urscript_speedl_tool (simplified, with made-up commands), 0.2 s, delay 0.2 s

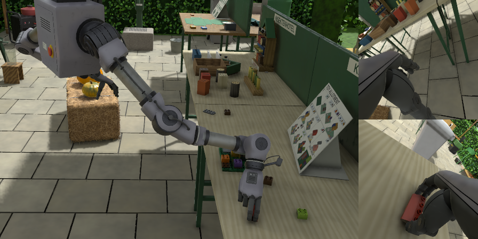R 281 801 1079, 0 100 1, -23 1 -97, 57, tips 14 11 124, 24 84 125, 5 83 125, -11 40 59, -27 38 54. L -375 793 2081, 0 100 0, -84 0 -54, 96, tips 15 12 123, 26 -105 124, 5 -106 125, -16 -106 122, -40 -102 103. Base. Camera 819, 2 40 91, 100 -4 0

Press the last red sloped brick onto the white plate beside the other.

right: speedl(in_tool([-0.003, -0.029, -0.164, 0.00, 0.00, -0.13]), a=5)
right: rq_move(142)
right: set_thumb([0.000, 0.000, 0.000])
right: set_index([0.000, 0.000, 0.000])
right: set_middle([0.000, 0.000, 0.000])
right: set_ring([-0.001, 0.003, -0.007])
right: set_little([-0.001, 0.002, -0.005])
left: speedl(in_tool([0.000, 0.000, 0.000, 0.00, 0.00, 0.00]), a=5)
left: rq_move(0)
left: set_thumb([0.000, 0.000, 0.000])
left: set_index([0.000, 0.000, 0.000])
left: set_middle([0.000, 0.000, 0.000])
left: set_ring([0.000, 0.000, 0.000])
left: set_little([0.000, 0.000, 0.000])
set_base([0.000, 0.000, 0.00])
